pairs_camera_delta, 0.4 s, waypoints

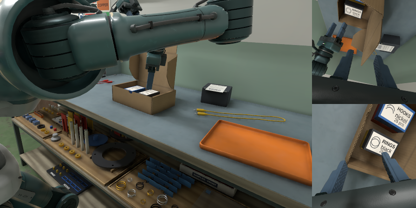R -24 -87 760, -16 81 57, 3 -57 82, 66. L -78 -353 885, 44 89 -10, 59 -21 78, 40. Base. Camera 307, 4 -94 -34

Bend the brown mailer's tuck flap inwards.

R: position x=+26 y=+8 z=-16 rotation rx=+12.2 ry=-28.5 rz=-9.8 grip=-54 | L: position x=+74 y=+26 z=-36 rotation rx=+0.4 ry=+3.1 rz=-1.4 | base forward=+0 left=+0 turn_left=+0.0
